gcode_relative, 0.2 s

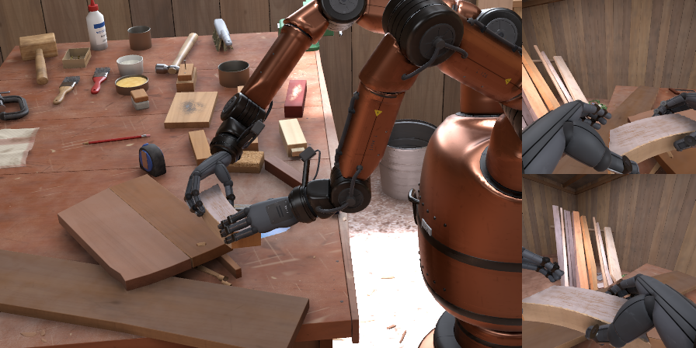R 605 137 151, -19 71 -68, 91 38 15, 44, tips 12 9 105, 18 66 105, 3 65 105, -10 64 102. L 548 226 169, 52 -57 -64, -80 -58 -14, 70, tips 13 2 105, 18 -81 106, 3 -81 105, -10 -81 102. Camera 461 1541 985, 3 -88 -48, -100 -1 -6

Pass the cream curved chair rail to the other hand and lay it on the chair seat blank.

T1 G91 G1 X0.2 Y0.4 Z0.2 A0.0 B0.0 C0.0 S28.9
T2 G91 G1 X9.0 Y-10.4 Z-13.4 A0.4 B0.1 C-0.1 S70.5
